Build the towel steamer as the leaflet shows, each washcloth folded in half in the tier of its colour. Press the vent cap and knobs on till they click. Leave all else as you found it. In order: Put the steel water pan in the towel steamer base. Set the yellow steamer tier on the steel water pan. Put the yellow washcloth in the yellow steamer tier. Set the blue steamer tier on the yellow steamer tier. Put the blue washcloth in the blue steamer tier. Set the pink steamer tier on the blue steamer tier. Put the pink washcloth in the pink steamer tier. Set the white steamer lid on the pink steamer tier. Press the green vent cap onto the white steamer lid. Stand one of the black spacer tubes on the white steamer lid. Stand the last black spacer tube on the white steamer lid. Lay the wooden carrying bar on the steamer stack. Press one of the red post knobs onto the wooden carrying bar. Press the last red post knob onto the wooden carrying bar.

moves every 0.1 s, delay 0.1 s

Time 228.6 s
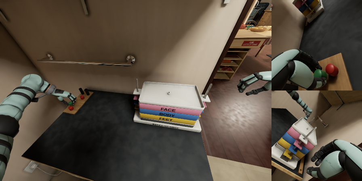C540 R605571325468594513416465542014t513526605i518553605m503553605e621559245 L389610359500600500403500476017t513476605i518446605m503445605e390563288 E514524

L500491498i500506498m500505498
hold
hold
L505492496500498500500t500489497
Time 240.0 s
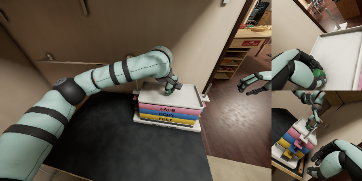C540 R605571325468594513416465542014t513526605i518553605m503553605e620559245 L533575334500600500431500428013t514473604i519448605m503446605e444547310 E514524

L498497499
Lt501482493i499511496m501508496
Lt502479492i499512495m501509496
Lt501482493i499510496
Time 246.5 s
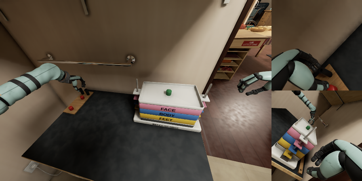C540 R605571325468594513416465542014t513526605i518553605m503553605e621559245 L405596380501600499476500403034t513484604i518438605m503437605e386551285 E514524

L502515508
L501509501
hold
hold
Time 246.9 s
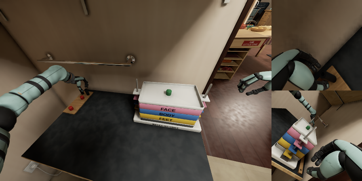C540 R605571325468594513416465542014t513526605i518553605m503553605e621559244 L405602386501600500476500403034t513484604i518438605m503437605e392556291 E514524

hold
hold
hold
L501497498
L502497498
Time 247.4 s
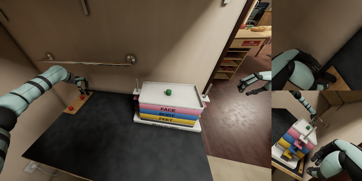C540 R605571325468594513416465542014t513526605i518553605m503553605e621559245 L405602386500600500476500403034t513484604i518438605m503437605e392556291 E514524

L502498498
hold
hold
L500503499500500501500
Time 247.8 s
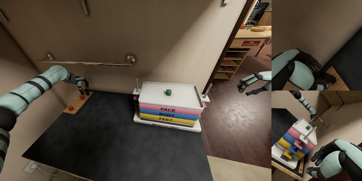C540 R605571325468594513416465542014t513526605i518553605m503553605e621559245 L405602386500600500476500403034t513484604i518438605m503437605e392556291 E514524

L501509499
L501511500
L500510500
L500505499
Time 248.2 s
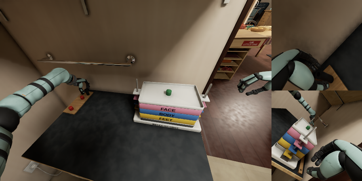C540 R605571325468594513416465542014t513526605i518553605m503553605e621559245 L405606387500600500476500403034t513484604i518438605m503437605e392558291 E514524

hold
L500498498
hold
Lt500496500i500501500m500503500
Lt500494500i500503500m500505500
hold
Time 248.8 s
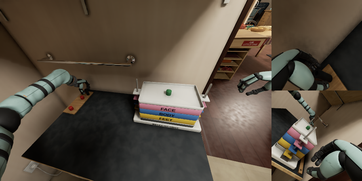C540 R605571325468594513416465542014t513526605i518553605m503553605e621559245 L405607387500600500476500403033t513483604i518438605m503438605e393558291 E514524

Lt500495500i500504500m500505500
Lt500496500m500505500
Lt500496500i500503500m500505500
Lt500496500i500503500m500505500
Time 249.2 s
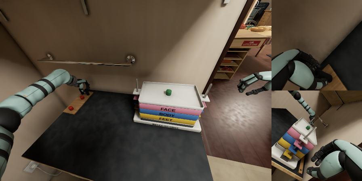C540 R605571325468594513416465542014t513526605i518553605m503553605e621559245 L405607387500600500476500403022t513477604i518442605m503444605e393558291 E514524

Lt500496500i500503500m500505500
Lt500496500i500503501m500505500
Lt500501500i500503501m501500500
Li500504500m500499499
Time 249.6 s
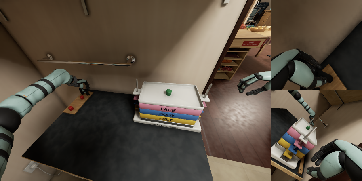C540 R605571325468594513416465542014t513526605i518553605m503553605e621559245 L405607387500600500476500403015t513474605i518445605m503448606e393558291 E514524

Li500506500
Li500507500
Lt500496499i499502499m500501500
Lt500492498i499503498m500503499
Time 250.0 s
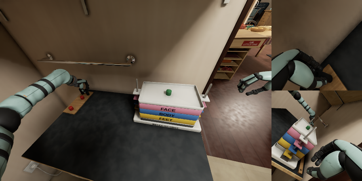C540 R605571325468594513416465542014t513526605i518553605m503553605e621559245 L405607387500600500476500403015t513476605i518449606m503447605e393558291 E514524

Lt500493498i499502498
Li500503499
Lt500494499i500504499
Lt500493498i500505498m501503499
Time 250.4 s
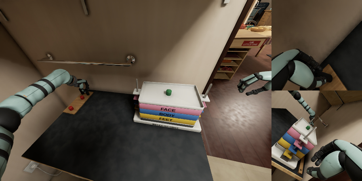C540 R605571325468594513416465542014t513526605i518553605m503553605e621559245 L405607387500600500476500403013t513474604i518449605m503448605e393558291 E514524

hold
hold
hold
L500490498
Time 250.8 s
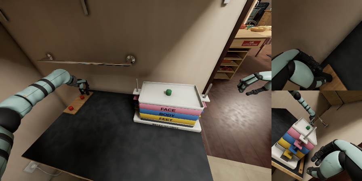C540 R605571325468594513416465542014t513526605i518553605m503553605e621559245 L405607387500600500476500403012t513474604i518450605m504448605e393558291 E514524

L501482497
L502476489500501500500
L503474479
L505477471499502499500t501492498i500504499m500504499
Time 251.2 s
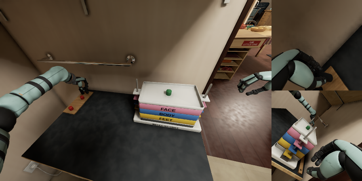C540 R605571325468594513416465542014t513526605i518553605m503553605e621559244 L406601385499600500476500403012t513474604i518450605m504448605e390555289 E514524

L506482466t501491498
L507485464500502500500t502490498i499505499
L508485464500503500500t501489497i499506498m500505498
L511483466499503499500t501490497
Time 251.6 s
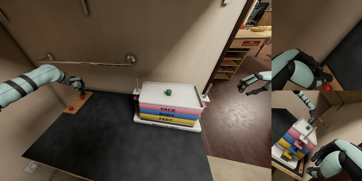C540 R605571325468594513416465542014t513526605i518553605m503553605e621559245 L408594372499600500473500404012t513473604i518450605m504448605e381547279 E514524

L515480469499502499500
L519478474499503499500
L522477478499503500500
L524476481500503500500
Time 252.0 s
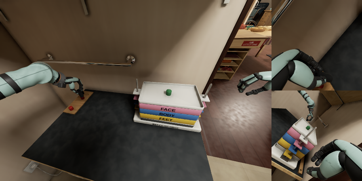C540 R605571325468594513416465542014t513526605i518553605m503553605e621559245 L415586359500600500469500405011t513473604i518450605m504448605e376538270 E514524

L526475483500503499500
L526475484499503499500
L526475484499504500500
L526475484500504500500
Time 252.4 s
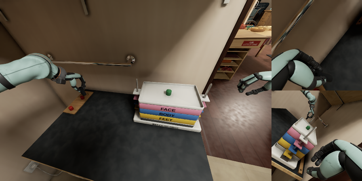C540 R605571325468594513416465542014t513526605i518553605m503553605e621559245 L426576351500600500465499406011t513473604i518450605m504448605e376534268 E514524

L526475484500503499500
L526475485500503499500
L525475485500503500500
L526476485500503500500e508500514
